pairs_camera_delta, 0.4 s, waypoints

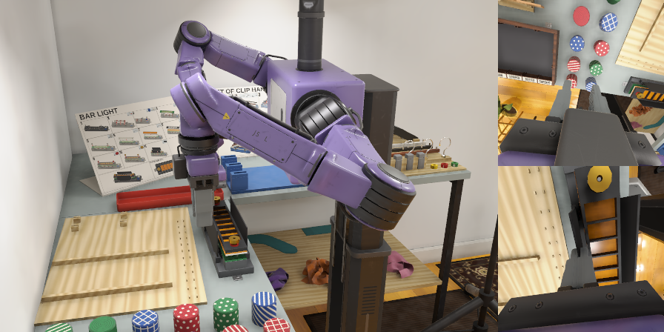R -113 121 1400, -1 92 39, 97 -9 23, 2. L -84 87 917, 1 93 36, -24 -35 91, 32. Base. Camera 1540, -1 -93 -36

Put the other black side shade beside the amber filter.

R: position x=-1 y=+5 z=+5 rotation rx=-1.8 ry=+0.2 rz=-0.6 grip=-2 | L: position x=+0 y=+0 z=+0 | base forward=+0 left=+0 turn_left=+0.0
